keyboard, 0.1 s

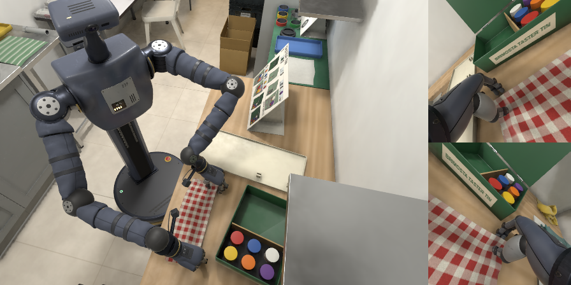R -74 983 194, -1 100 0, 97 1 -25, 16, tips 15 32 124, 24 62 126, 6 64 125, -10 40 62, -21 40 56. L 0 984 474, -2 100 1, -96 -2 26, 36, tips 15 -24 125, 25 -74 127, 7 -75 126, -10 -40 62, -21 -40 56. Base. Camera 1002, 0 81 59, 100 0 0

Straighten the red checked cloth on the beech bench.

R> d1 z22 thumb 0 2 0 index -1 -1 -1 middle 0 -2 0 little 0 0 2 L> d2 r1 z29 index -1 -3 -1 middle 0 -3 0 little 0 1 2
